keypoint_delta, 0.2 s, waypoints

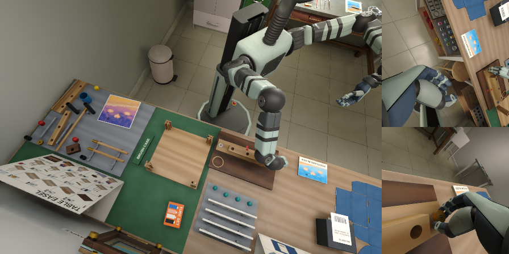R 459 919 221, 0 100 0, 97 0 25, 18, tips 14 22 104, 20 54 105, 5 51 104, -9 37 47. L 752 718 479, -93 28 -26, -34 -91 24, 20, tips 12 -23 105, 18 -55 105, 4 -55 105, -10 -56 102. Base. Camera 962, 3 91 42, 100 -3 0

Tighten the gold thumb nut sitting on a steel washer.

R504501501515499503486499496t499513496i498490497m500499500r500500500 L500500500502504499499496501t500500500i500500500m500501500r500500500
